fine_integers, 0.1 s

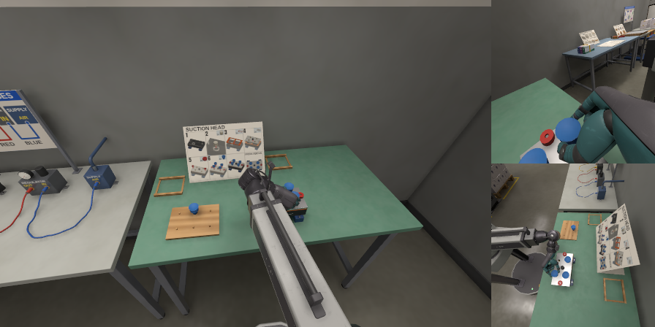R 560 -92 986, 47 -58 -67, -80 -61 -4, 19, tips 15 18 122, 15 68 123, 6 35 84, -9 31 76, -18 32 68. Base. Camera 39 163 1612, 77 -7 -63, -9 -100 0
56011,-9184,98592,23237,-11743,10547,1880,1477,1795,12222,1485,6847,12293,648,3504,8402,-861,3113,7626,-1780,3188,6843,0,0,0

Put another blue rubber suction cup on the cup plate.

56025,-9213,98209,23250,-11741,10541,1512,1487,2071,12188,1487,6629,12307,645,3496,8385,-881,3108,7549,-1722,3222,6895,1,1,3
